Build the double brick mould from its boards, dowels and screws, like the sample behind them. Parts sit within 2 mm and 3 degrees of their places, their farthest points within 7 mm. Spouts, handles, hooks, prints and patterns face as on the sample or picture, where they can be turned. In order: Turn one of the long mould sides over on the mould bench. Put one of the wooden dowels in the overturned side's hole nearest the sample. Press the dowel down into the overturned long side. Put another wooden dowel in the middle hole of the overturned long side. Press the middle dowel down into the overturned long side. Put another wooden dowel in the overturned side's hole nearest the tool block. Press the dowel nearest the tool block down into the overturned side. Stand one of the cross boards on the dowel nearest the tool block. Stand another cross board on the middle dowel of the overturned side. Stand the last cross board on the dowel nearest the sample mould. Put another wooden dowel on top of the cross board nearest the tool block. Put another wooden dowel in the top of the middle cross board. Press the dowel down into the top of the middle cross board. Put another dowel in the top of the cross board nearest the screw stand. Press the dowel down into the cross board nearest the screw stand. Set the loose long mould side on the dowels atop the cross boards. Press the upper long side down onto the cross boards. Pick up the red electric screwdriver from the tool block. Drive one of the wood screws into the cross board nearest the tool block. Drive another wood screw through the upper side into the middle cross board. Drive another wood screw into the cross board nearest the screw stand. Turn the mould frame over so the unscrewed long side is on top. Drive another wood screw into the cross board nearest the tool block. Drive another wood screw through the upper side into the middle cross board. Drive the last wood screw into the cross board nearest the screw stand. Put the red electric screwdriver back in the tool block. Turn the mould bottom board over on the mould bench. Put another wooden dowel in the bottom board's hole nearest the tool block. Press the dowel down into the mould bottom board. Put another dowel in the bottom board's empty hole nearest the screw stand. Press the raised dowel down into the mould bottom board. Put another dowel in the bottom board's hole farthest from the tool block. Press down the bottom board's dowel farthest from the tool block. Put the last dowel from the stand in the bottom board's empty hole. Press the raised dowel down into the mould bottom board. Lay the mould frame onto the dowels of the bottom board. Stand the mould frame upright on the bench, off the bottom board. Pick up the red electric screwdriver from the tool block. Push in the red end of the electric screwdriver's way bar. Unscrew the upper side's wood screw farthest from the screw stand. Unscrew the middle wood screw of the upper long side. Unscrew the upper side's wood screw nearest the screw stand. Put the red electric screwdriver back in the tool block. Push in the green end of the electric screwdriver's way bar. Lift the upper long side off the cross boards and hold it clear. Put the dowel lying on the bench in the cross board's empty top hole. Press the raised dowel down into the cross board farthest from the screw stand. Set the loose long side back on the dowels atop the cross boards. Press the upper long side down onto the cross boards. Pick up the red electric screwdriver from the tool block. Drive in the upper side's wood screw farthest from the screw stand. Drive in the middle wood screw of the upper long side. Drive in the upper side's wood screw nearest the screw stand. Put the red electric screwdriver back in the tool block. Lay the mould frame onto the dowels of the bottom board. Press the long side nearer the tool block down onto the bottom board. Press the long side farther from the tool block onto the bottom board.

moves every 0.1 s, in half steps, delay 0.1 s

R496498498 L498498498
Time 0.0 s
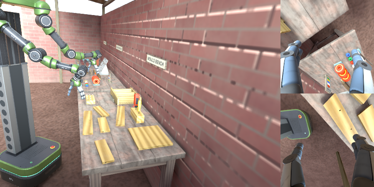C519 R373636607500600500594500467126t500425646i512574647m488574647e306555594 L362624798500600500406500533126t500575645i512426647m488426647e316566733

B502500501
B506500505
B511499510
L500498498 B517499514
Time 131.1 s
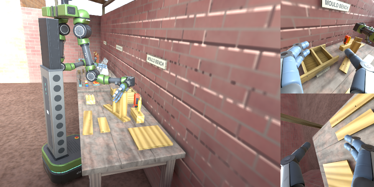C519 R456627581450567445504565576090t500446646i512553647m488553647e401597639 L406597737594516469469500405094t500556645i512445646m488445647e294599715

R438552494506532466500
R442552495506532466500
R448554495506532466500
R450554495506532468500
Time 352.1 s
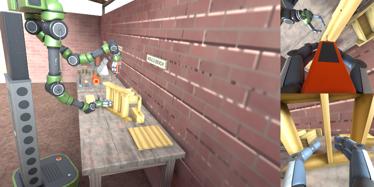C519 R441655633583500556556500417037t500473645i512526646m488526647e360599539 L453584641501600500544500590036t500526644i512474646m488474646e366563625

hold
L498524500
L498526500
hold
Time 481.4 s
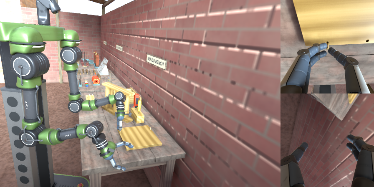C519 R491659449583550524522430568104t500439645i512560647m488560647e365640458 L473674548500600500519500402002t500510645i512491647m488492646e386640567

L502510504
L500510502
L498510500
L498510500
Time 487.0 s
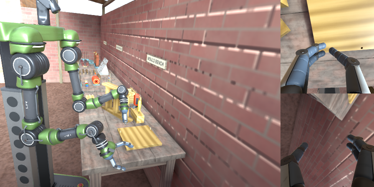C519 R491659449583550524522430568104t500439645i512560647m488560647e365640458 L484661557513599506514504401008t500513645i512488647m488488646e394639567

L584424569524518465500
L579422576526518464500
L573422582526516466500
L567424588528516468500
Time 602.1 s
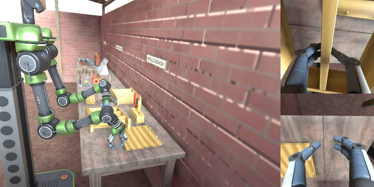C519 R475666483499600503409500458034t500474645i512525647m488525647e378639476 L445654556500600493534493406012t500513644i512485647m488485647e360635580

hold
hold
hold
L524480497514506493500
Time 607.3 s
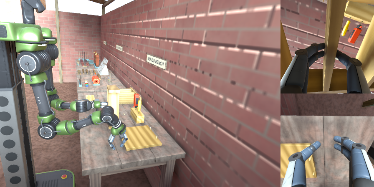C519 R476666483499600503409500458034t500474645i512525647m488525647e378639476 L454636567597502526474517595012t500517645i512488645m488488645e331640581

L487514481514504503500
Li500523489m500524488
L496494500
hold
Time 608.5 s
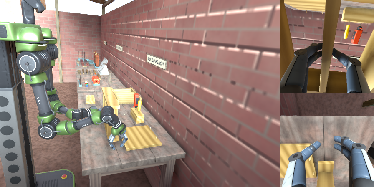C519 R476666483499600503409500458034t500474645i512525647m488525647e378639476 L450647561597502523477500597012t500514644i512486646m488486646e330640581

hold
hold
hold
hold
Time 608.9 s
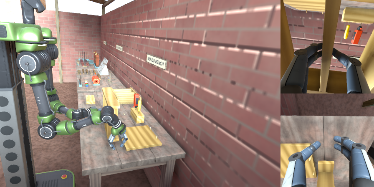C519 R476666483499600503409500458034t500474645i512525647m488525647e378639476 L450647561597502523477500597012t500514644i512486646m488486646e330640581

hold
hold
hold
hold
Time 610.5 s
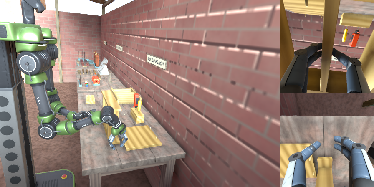C519 R476666483499600503409500458034t500474645i512525647m488525647e378639476 L451653561596503526474500596012t500514644i512486646m488486646e332640580

hold
L496498500
hold
hold
L498494500
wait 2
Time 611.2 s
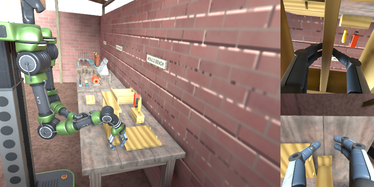C519 R476666483499600503409500458034t500474645i512525647m488525647e379639476 L451655561596503527473500596012t500514644i512486646m488486646e333640579

hold
R504466468500508500500 L498498500t500481492i500517493m500516493
R508436437500514500500 Lt500497499i500503499m500503499
R513414413500520500500 Lt500501500i500499500m500499500
R513410407500520500500 L494498500t500502500i500498500m500498500
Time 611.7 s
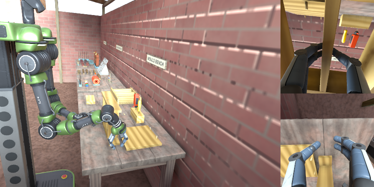C519 R476662478499600503408500462034t500474645i512525647m488525647e381639475 L451655561596503527473500596013t500515644i512486647m488486646e333640579

R514408405500522500500 L480500495t500503500i500497500m500497500
R514408405498522500500 L459502490t500506500i500492500m500493500
R513408407498522500500 L435500484t500511500i500490499m500491500
R513408407498520500500 L417498483500502502500t500508501i500492500
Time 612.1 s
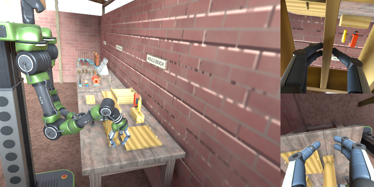C519 R479646462499600503403500474034t500474645i512525647m488525647e391636471 L448654560596503527473500596020t500519644i512482647m488482646e332640580

R513406407500520500500 L399498492502508502500
R513406407500520500500 L388500507506514504500
R513408407500522500500 L381502521508522506500m500499500
R513408409498522500500 L379502529510526507500
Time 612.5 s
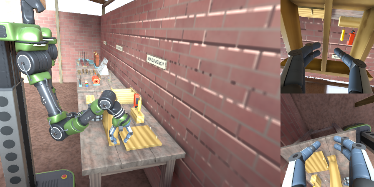C519 R482631445500600504401500486034t500474645i512525647m488525647e403631463 L432654558597504523477499597036t500527645i512474647m488475646e323639589

R513408409498522500500 L378504535510530507500
R513412413498520500500 L386504535510528505500
R508438439 L421502525506520504500
R502468470 L461500512504510502500
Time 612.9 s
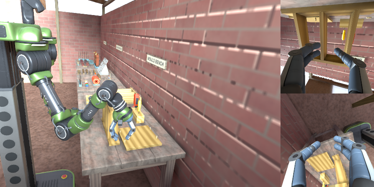C519 R485615429500600503400500499034t500474645i512525647m488525647e414623453 L411655563599508507494492599036t500527645i512474647m488474646e311633611

R500490492500502500500
hold
R498498500
hold
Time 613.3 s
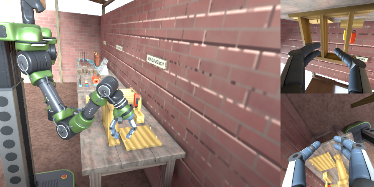C519 R485611425500600503400500502034t500474645i512525647m488525647e417620450 L407655564600509503498490600036t500527645i512474647m488474646e310630617

hold
L498500500
L498502500
hold
hold
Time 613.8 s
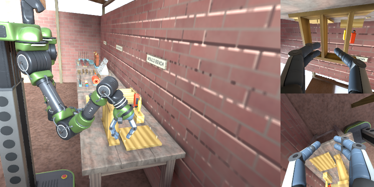C519 R485611425500600503400500502034t500474645i512525647m488525647e417620450 L407656564600509503498490600036t500527645i512474647m488474646e310630617

hold
hold
B501505498
B503512494
B505522489
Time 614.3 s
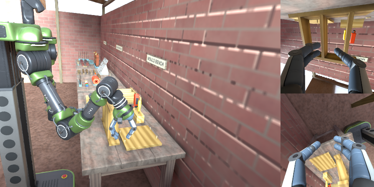C519 R485612425500600503400500503034t500474645i512525647m488525647e417620450 L407656564600509502499490599036t500527645i512474647m488474646e310630618

B506530485
B508539481
B510546478
B512552474
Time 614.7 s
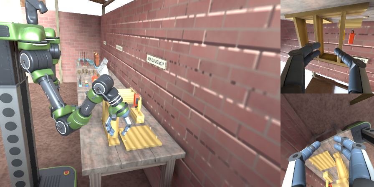C519 R477611434500600503400500508034t500474645i512525647m488525647e411620463 L407656577600509497504490599036t500527645i512474647m488474646e314630637

B514557471
B515561469
B515565468
B516567467
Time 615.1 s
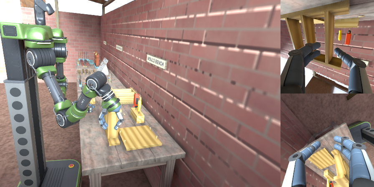C519 R467612448501600503402500517034t500474645i512525647m488525647e403620483 L410656597599509487513490599036t500527645i512474647m488474646e323630664

B516568466
B516568466
B516566467
B515563468
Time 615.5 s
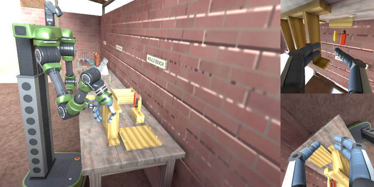C519 R456611465501600503404500527034t500474645i512525647m488525647e396620505 L415656619597509477523490597036t500527645i512474647m488474646e335630694

B514560470
B513555472
B511549475
B509542479
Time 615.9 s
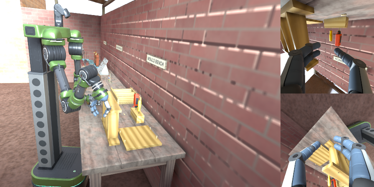C519 R449611477501600503406500535034t500474645i512525647m488525647e393620520 L420656634595509470531490595036t500527645i512474647m488474646e345630713

B508535483
B506527487
B504518491
B502509495
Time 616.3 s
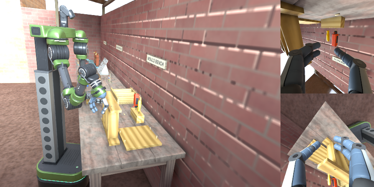C519 R446611486501600503408500539034t500474645i512525647m488525647e391620533 L424656644593509465535491593036t500527645i512474647m488474646e354630728

hold
hold
hold
hold
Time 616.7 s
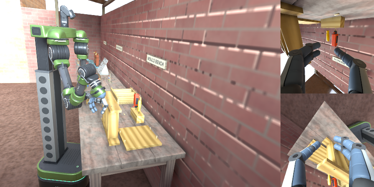C519 R445611486501600503408500540034t500474645i512525647m488525647e391620535 L425656644593509465536490593036t500527645i512474647m488474646e356630730

hold
hold
hold
hold
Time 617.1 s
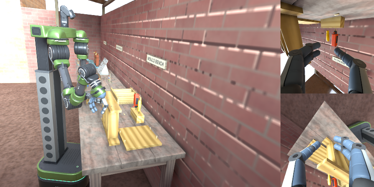C519 R445611486501600503408500540034t500474645i512525647m488525647e391620535 L425656644593509465536490593036t500527645i512474647m488474646e355630730

L502496498502500502500t500501500i500499500m500499500
L523478487511506511500t500509500i500491500m500491500
L547458473519512521500t500517500i500482500m500482500
L564444466526516529500t500516500
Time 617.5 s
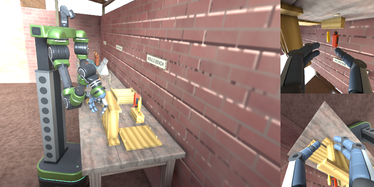C519 R445611486501600503408500540034t500474645i512525647m488525647e391620535 L427654643592514464538488592044t500531646i512471647m488471647e354630730

L570440464530518530500
L574440466530520530500
L574440470530520530500
L575442474530520530500
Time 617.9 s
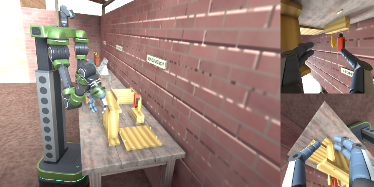C519 R445611486501600503408500540034t500474645i512525647m488525647e391620535 L439645636583537459550481585071t500544645i512457647m488457646e345632722

L575444476530520530500
L577448479530520530500
L577452481530520530500
L577454485532520530500
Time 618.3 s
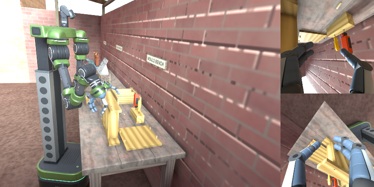C519 R445611486501600503408500540034t500474645i512525647m488525647e391620535 L453637632569559459563478574071t500545645i512457647m488457646e347637704

L577456487532520530500
L578458491532518532500
L578462495530518532500
L578464499530518532500
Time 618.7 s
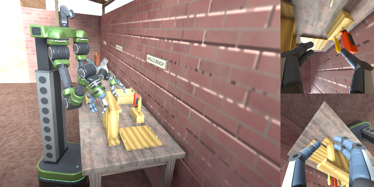C519 R445611486501600503408500540034t500474645i512525647m488525647e391620535 L468629629549580465577479561071t500545645i512457647m488457646e371639680

L578466501532520532500
L578468503532520530500
L581470507532518530500
L581472509530518530500
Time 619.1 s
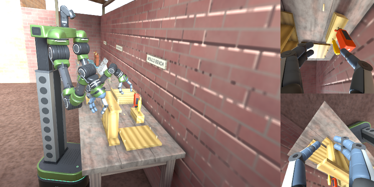C519 R445611486501600503408500540034t500474645i512525647m488525647e391620535 L480625629531592476586484549071t500545645i512457647m488457646e389634671

L581474511530518530500
L581478515530518532500
L579486517530518530500
L565510516523514525500
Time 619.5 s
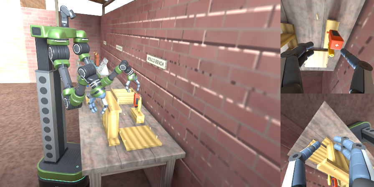C519 R445611486501600503408500540034t500474645i512525647m488525647e391620535 L496621632508599493593495535071t500545645i512457647m488457646e414619661

L545536515517510517500
L523536511
L508520506
hold
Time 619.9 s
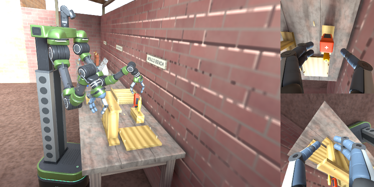C519 R445611486501600503408500540034t500474645i512525647m488525647e391620535 L502626634500600501595500531071t500545645i512457647m488457646e418615660

hold
L498500502
L498502502t500496500i500504500m500504500
L496520500t500495500i500505500m500505500
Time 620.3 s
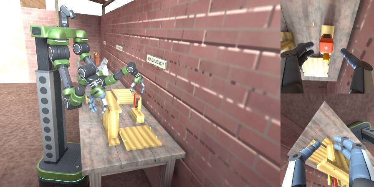C519 R445611486501600503408500540034t500474645i512525647m488525647e391620535 L502626634500600501595500531071t500545645i512457647m488457646e418615661

L494542500498496500500t500495500m500505500
L494570500t500495500i500505500m500505500
L496588500t500491499i500506499m500507500
L498596500t500498500i500503500m500503500
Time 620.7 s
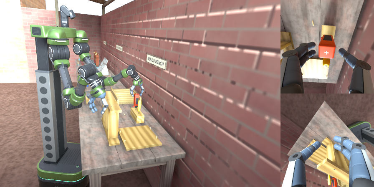C519 R445611486501600503408500540034t500474645i512525647m488525647e391620535 L502635633500600500595500533060t500539645i512462647m488462646e416617661

L498594502t500489498i500509499m500508499
L498578502t500502500i500499500m500499500
L498560502
L498534502t500506501
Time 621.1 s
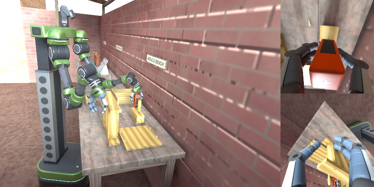C519 R445611486501600503408500540034t500474645i512525647m488525647e391620535 L502650633500600500594500533049t500533645i512467646m488467646e411621664

hold
hold
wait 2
Lt500495500i500505500m500505500
hold
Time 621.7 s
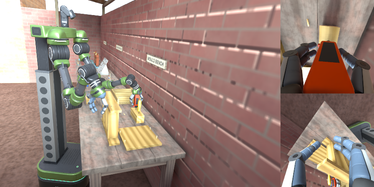C519 R445611486501600503408500540034t500474645i512525647m488525647e391620535 L502653633500600500595500533055t500537645i512464646m488465646e410622664

Lt500495500
Lt500495500i500505500m500505500
Lt500495500i500505500m500505500
Lt500495500m500505500
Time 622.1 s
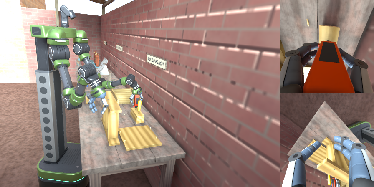C519 R445611486501600503408500540034t500474645i512525647m488525647e391620535 L502653633500600500595500533044t500531646i512470646m488470647e410622664

Lt500501500i500505500m500505500
Lt500501500i500499500m500505500
Lt500487496i500508498m500508498
Lt500472490i500518494m500517494
Lt500463483i500526490m500525490
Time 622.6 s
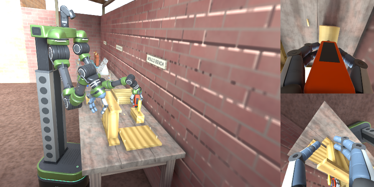C519 R445611486501600503408500540034t500474645i512525647m488525647e391620535 L502653633500600500595500533039t500530645i512473646m488475647e410622664

Lt500466484i500525491
Lt500466485i500525491m500526490
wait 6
L496474502
L496450502
L496418502
